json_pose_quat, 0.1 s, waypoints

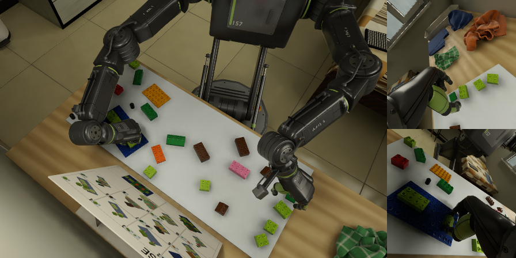R 514 -330 36, 1 1 -100, -77 64 0, 14, tips 15 27 124, 15 67 125, 7 45 62, -10 43 56, -22 41 51. L 633 180 118, 0 0 -100, -38 -93 0, 32, tips 15 -14 124, 15 -79 125, 6 -44 75, -10 -40 66, -22 -39 59. Base. Camera 863 -64 877, -46 -7 -89, -20 98 3
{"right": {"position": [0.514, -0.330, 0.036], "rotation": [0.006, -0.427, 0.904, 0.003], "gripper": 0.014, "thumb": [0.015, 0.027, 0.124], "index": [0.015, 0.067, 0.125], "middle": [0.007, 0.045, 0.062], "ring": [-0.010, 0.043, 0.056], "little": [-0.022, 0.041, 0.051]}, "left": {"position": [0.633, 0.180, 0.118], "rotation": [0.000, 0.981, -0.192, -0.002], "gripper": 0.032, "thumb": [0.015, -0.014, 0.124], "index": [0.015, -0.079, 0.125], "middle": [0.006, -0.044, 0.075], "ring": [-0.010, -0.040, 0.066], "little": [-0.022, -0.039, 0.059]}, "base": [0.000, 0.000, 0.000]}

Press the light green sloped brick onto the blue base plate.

{"right": {"position": [0.514, -0.329, 0.024], "rotation": [0.004, -0.426, 0.905, 0.002], "gripper": 0.000, "thumb": [0.019, 0.062, 0.109], "index": [0.022, 0.032, 0.109], "middle": [0.007, 0.045, 0.063], "little": [-0.021, 0.040, 0.053]}, "left": {"position": [0.635, 0.179, 0.117], "rotation": [0.000, 0.981, -0.192, -0.003], "thumb": [0.015, -0.015, 0.124], "little": [-0.021, -0.039, 0.059]}}
